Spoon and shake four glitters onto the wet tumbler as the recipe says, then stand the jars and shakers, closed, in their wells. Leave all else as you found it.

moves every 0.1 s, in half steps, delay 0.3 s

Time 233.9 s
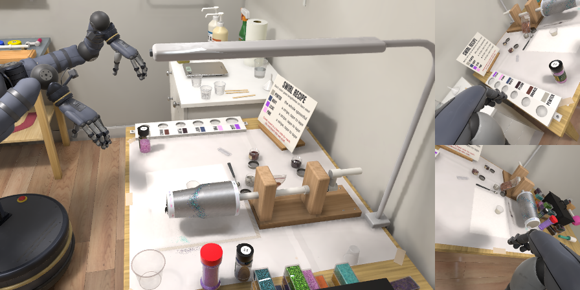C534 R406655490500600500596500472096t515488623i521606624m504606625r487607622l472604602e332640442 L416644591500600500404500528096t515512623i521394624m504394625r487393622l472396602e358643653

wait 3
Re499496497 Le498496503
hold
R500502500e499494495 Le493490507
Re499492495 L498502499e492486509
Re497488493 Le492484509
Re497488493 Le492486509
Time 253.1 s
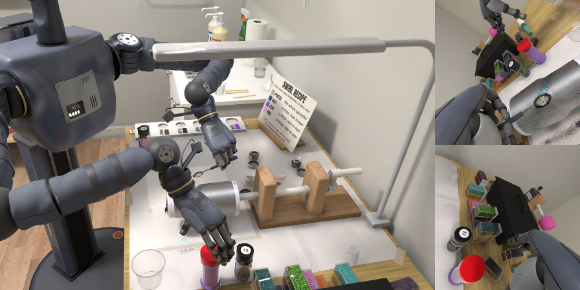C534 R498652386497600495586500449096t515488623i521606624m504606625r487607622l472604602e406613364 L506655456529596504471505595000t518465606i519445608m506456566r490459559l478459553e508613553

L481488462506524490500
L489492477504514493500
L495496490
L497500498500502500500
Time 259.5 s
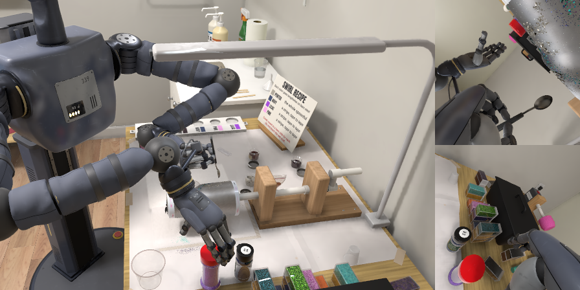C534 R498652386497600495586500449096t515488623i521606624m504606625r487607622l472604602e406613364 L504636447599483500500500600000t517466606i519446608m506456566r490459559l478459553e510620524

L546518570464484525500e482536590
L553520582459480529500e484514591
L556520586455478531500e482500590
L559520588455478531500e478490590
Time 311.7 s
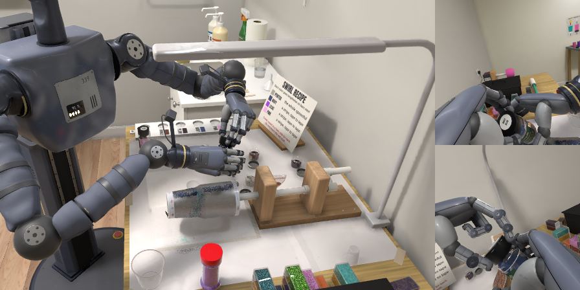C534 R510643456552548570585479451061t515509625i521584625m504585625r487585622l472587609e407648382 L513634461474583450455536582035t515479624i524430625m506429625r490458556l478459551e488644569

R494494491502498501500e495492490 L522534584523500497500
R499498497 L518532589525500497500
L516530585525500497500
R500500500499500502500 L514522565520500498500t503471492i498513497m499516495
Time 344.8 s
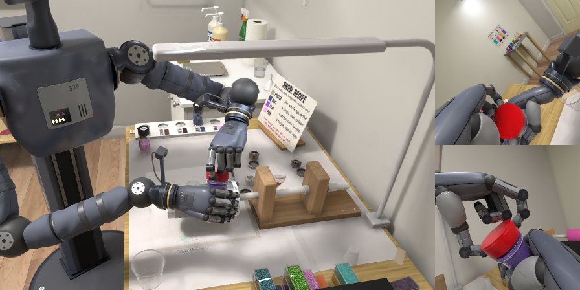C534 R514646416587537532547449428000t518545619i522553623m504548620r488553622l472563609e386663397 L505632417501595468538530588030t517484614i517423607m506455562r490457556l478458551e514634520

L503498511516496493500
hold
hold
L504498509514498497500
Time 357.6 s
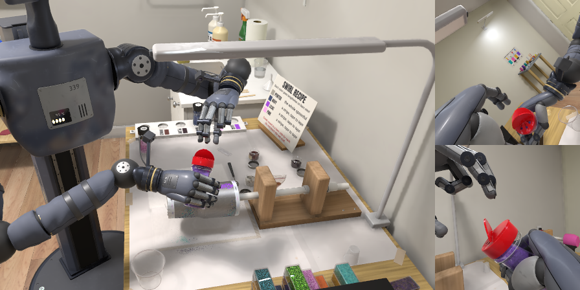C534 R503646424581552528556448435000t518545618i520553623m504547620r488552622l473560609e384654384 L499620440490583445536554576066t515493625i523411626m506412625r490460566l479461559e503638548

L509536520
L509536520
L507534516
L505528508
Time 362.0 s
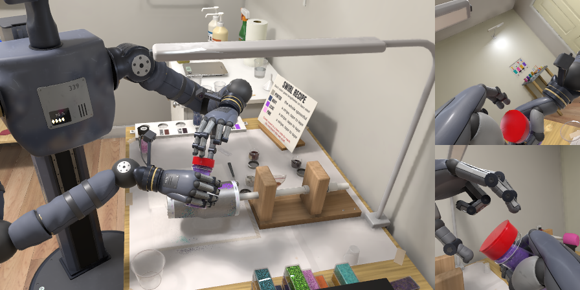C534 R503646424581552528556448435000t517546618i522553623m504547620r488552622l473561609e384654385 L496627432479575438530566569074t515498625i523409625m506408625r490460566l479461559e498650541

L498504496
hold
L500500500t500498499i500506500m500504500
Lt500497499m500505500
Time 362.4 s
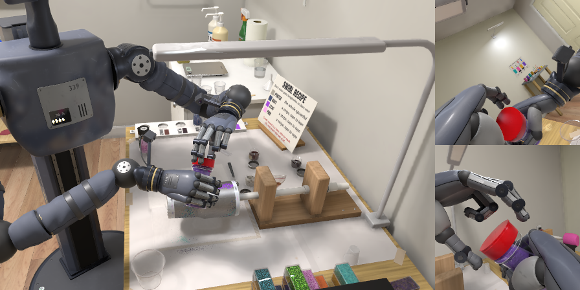C534 R503646424581552528556448435000t517546618i522553623m504547620r488552622l473561609e384654385 L496629430478575438530566569074t515498625i523409625m506408625r490460566l479461559e497651539

Lt500496500i500506500m500505500
Lt500494500i500506500m500505500
Lt500494500i500506500m500505500
Lt500495500i500505500m500505500
Lt500495500i500505500m500505500
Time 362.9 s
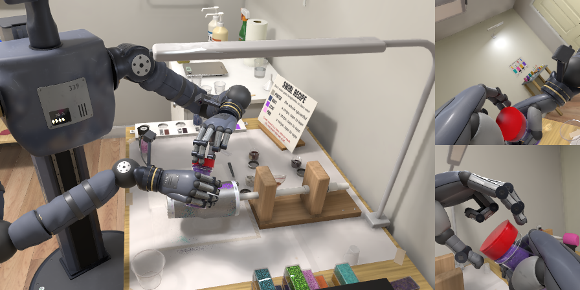C534 R503646424581552528556448435000t517546618i522553623m504547620r488552622l473561609e384654385 L496629430479575438530566569063t515493624i523417625m506415625r490460566l479461559e497651539

Lt500495500i501504500m500505500
Lt500495500i501500500m500505500
Lt500501500i500499500m500505500
Lt501495500i499503500m500502499r500500499
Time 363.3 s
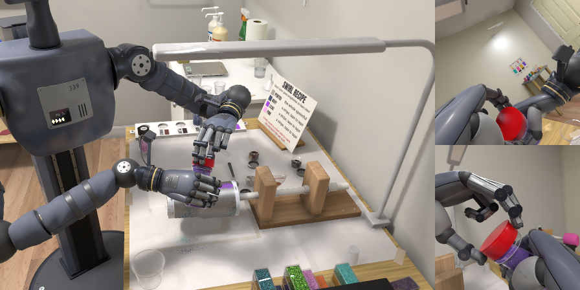C534 R503646424581552528556448435000t517546618i522553623m504547620r488552622l473561609e384654385 L496629430479575438530566569051t515488624i523422625m506420625r490460566l479461559e497651539

Lt501480497i499510499m500508497r500500497l500499498
Rt503525487l499497499 Lt503467493i499516498m500514496l500500497
Lt503464490i499517496m500516495r500500497l501500497
Lt503464490i498519496m500518495r500500497l501499497
Lr500500497l501499498
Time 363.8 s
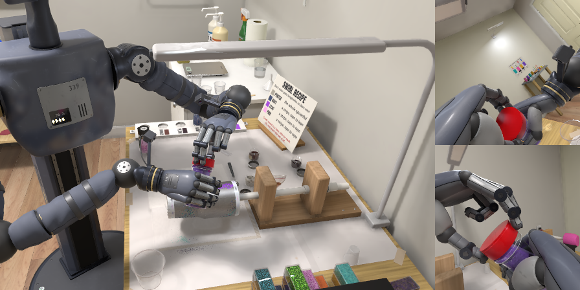C534 R503646424581552528556448435000t517546618i522553623m504547620r488552622l473561609e384654385 L496629430479575438530566569047t515485624i524423625m506423625r490460565l479461558e497651539

Lr500500497l500500498
Lr500500497l500500498
hold
Rt502520490i498486494l499499500 Lt504464489r500499498l500499498
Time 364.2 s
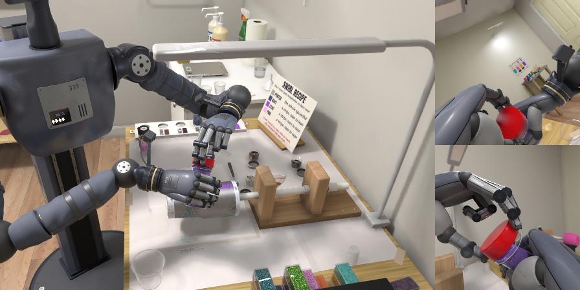C534 R503646424581551528556448435000t517546619i522553623m504547620r488552622l473560609e384654385 L496629430479575438530566569045t514484624i524424625m506424625r490460561l479460554e497651539

Rt500507497i499495498l499500500
Rt500499500i500501500m500501500r500501500l500501500
Rt500498500i499502500m500503500r500503500l500502500 Li498519496r499499498l500499499
Rt500498500i500503500m500504501r500504500l499503500
Rt500498500i500503500m500505501r500505500l500503500
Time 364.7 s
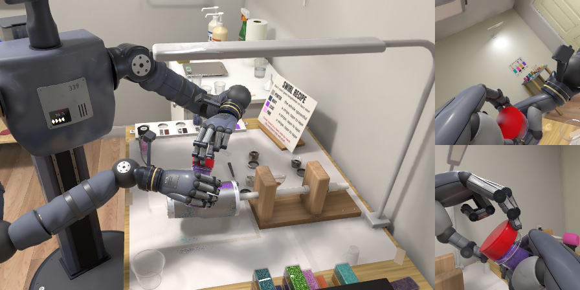C534 R503646424581551528556448435000t517544619i522554624m504547620r488552622l473561609e384654385 L496629430479575438530566569045t515484624i524424625m506424625r491459558l479459552e497651539

Rt499484504i500514501m499518503r500517500l498511500 Lr500498499
Rt498477505i500517501m499519504l499511500
Rt498482504i499511501m500515503r500512500
Rt499494501l500502500
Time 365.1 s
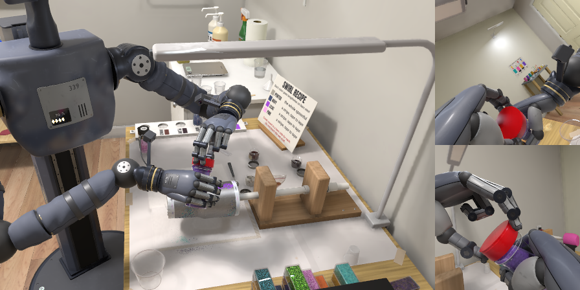C534 R503645424581552528556448435006t517537620i522561624m504556622r487561622l473567609e384654385 L496629430479575438530566569045t515484624i524423625m506424625r490458556l478459551e497651539

hold
Rm500502500
Rt500497500i500504500m500505500r500504500l500504500
Rt500488500i500512500m500513500r500512500l500511500
Rt500482500i500517500m500518500r500517500l501515500
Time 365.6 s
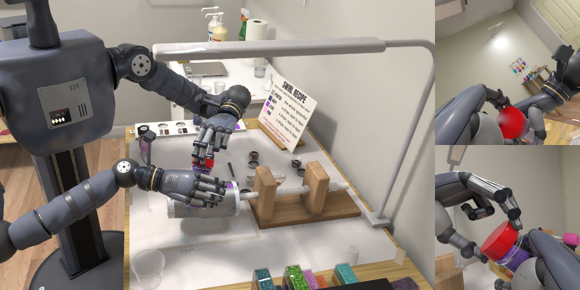C534 R503646424581552528556448435035t515522624i521572625m504572625r487573622l472574609e384654385 L496629430479575438530566569045t515484624i524423625m506424625r490457556l478459551e497651539

hold
Rm500507500
Rt500498500l500502499
hold
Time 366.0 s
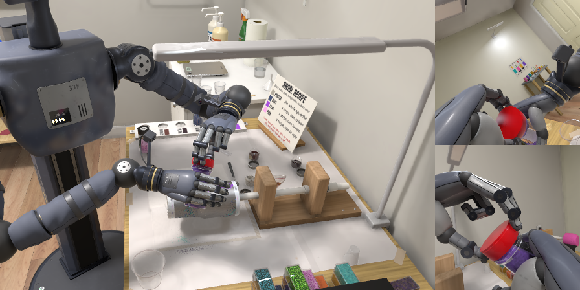C534 R503646424581552528556448435067t515506624i522588625m504589625r487589622l473590609e384654385 L496629430479575438530566569045t515484624i524423625m506424625r490457556l478459551e497651539

hold
Rl499503499 L500500500
R494496499 L505502503
R489492495 L511506505
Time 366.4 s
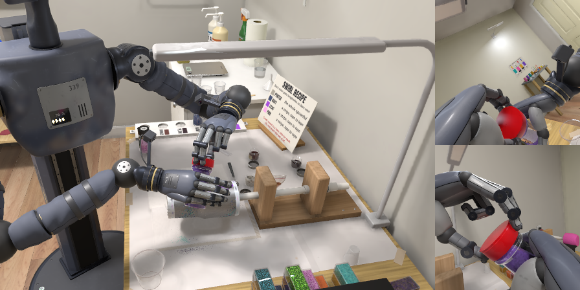C534 R503646424581552528556448435071t515503624i522590625m504590625r487590622l474589609e384654385 L496629430479575438530566569045t515484624i524423625m506424625r490457556l478459551e497651539

R477486491 L521514508
R467480489 L532520513
R463478487 L541518521503500499500
R467478489e479486478 L547514531505498499500
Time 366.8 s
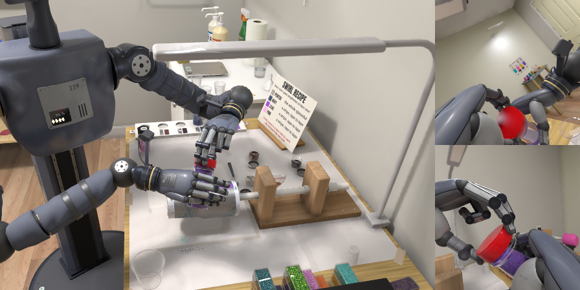C534 R501644424581552528556448435071t515504624i522590625m504590625r487590622l473590609e382653383 L498631431479575438530566569045t515484624i524423625m506424625r490457556l478459551e497652540

R476484493 L551504547510496499500
R488492497 L555492564517494499500
R496496500 L556484574520492498500
L558480578520492498500
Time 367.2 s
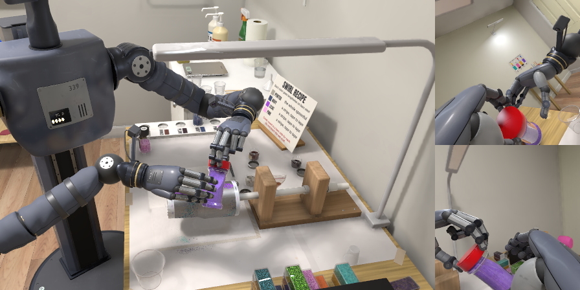C534 R493639421581552528556448435071t515503624i522590625m504590625r487590622l473590609e378651379 L510634440480579442529561573045t515484624i524423625m506424625r490457556l478459551e496650543

L557480579522492499500
L557478579523492497500e511446535
L554480577523492497500
L551482571520492498500
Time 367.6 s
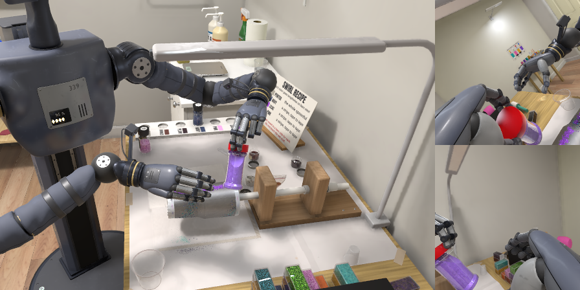C534 R493639421581552528556448435071t515504624i522590625m504590625r487590622l473590609e377651378 L522631455484586452525551582045t515484624i524423625m506424625r490457556l478459551e498641552

L538486553516494500500
L526488535512496500500
L512494515
L502498504
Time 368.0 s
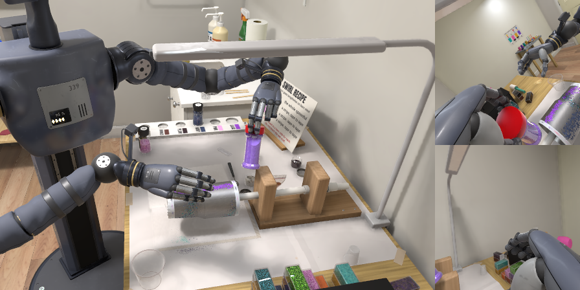C534 R493639421581552528556448435071t515503624i522590625m504590625r487590622l473590609e377651378 L532627471487592464521538590045t515484624i524423625m506424625r490457556l478459551e499632557

hold
hold
hold
B500500502
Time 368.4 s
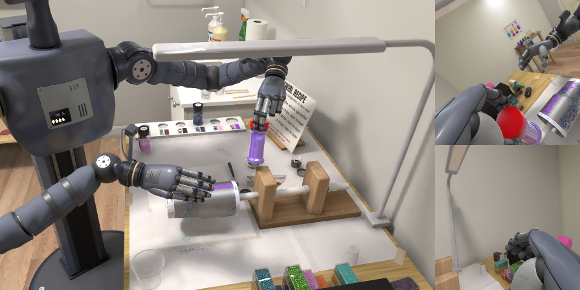C534 R493639421581552528556448435071t515504624i522590625m504590625r487590622l473590609e377651378 L534627473488593466520536591045t515484624i524423625m506424625r490457556l478459551e500631557

B497500511
B493500526
R500498504 L499498506 B489500542
B486499555
R499498506 B483499565
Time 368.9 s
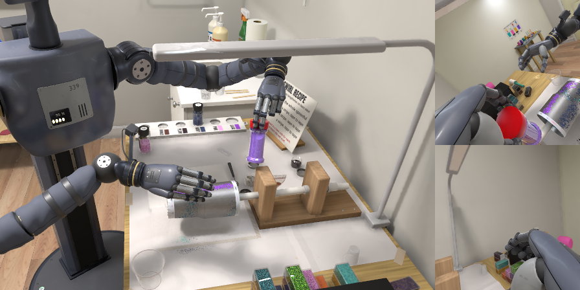C534 R495639425580552531558448437071t515504624i522590625m504590625r487590622l473590609e380651379 L534627478489593466517535592045t515484624i524423625m506424625r490457556l478459551e496631562

L499498502 B482499568
B482499568
B483499564
B485499557
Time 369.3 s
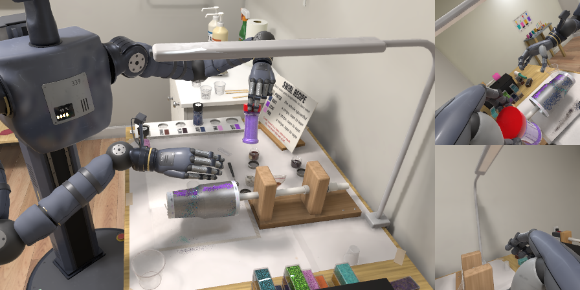C534 R499639453573552545569448449071t515504624i522590625m504590625r487590622l473590609e396651385 L528627512495593464500536593045t515484624i524423625m506424625r490457556l478459551e476631586

B488499545
B492500531
B496500514
R502502492 L502500492
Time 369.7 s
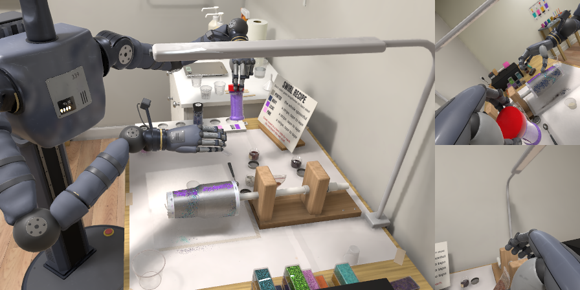C534 R499639476564552556576448461071t515504624i522590625m504590625r487590622l473590609e409651394 L517627540501593464485536592045t515484624i524423625m506424625r490457556l478459551e452631606

hold
R499500497
hold
hold
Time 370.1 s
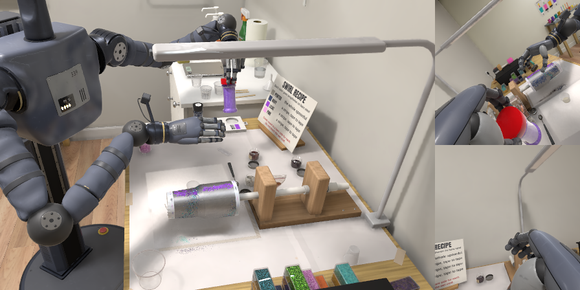C534 R499639481562552559577448464071t515504624i522590625m504590625r487590622l473590609e410651395 L514627545503593464481536591045t515484624i524423625m506424625r490457556l478459551e449631608

hold
hold
L503508511502498501500
L504520528506498501500
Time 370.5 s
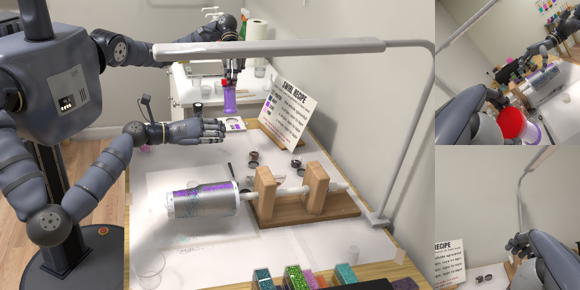C534 R498639481562552559577448464071t515503624i522590625m504590625r487590622l473590609e410651395 L514627545503593464481536592045t515484624i524423625m506424625r490457556l478459551e449631608

L506536548510496504500
L510548565513494506500
L512556576516494505500
L513558578516494505500
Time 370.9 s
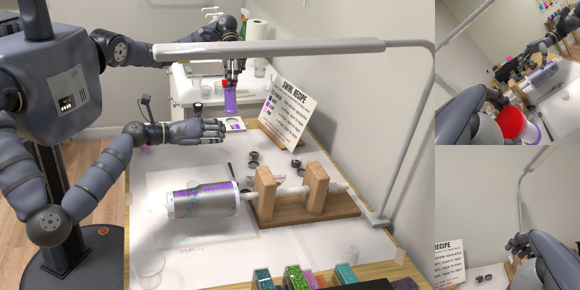C534 R498639481562552559577448464071t515503624i522590625m504590625r487590622l473590609e410651395 L515630549502594467480533592045t515484624i524423625m506424625r490457556l478459551e447632608

L513560578517492506500
L514560581517492506500
L514560581517492506500e492488509
L513558578517494506500e496484510
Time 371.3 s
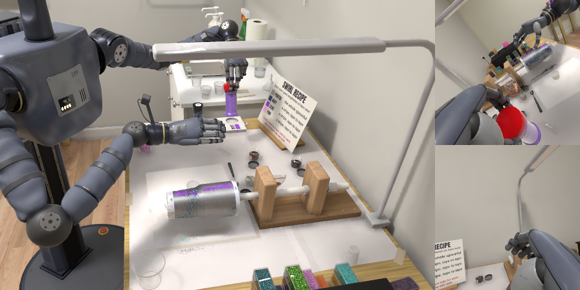C534 R498639481562552559577448464071t515503624i522590625m504590625r487590622l473590609e410651395 L518645569499598479473520594045t515484624i524423625m506424625r490457556l478459551e444634609

L512556576517494506500e500484507
L512552568516494505500e502486504
L508540552512494503500e503492502
L505524534509496501500e503494502
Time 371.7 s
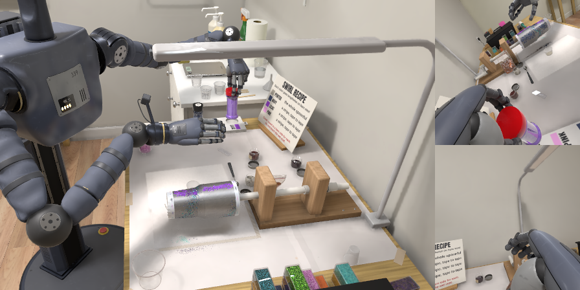C534 R498639481562552559577448464071t515503624i522590625m504590625r487590622l473590609e410651395 L521656585496599490468508594045t515484624i524423625m506424625r490457556l478459551e443631610

L502510515
hold
hold
hold
